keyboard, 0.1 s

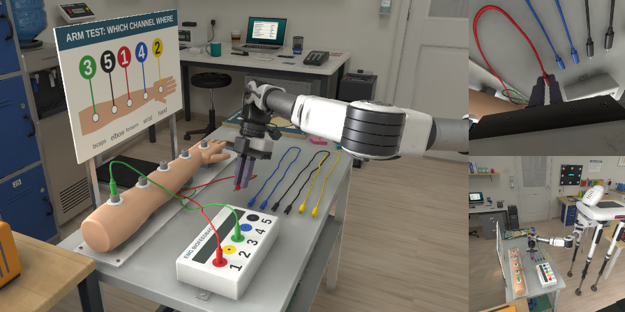R 17 489 892, -21 94 -28, 79 -1 -62, 10. Base. Camera 540, 0 42 91, 100 0 0

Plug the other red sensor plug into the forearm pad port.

> a1 r9 s1 i2 q3 l2 x10
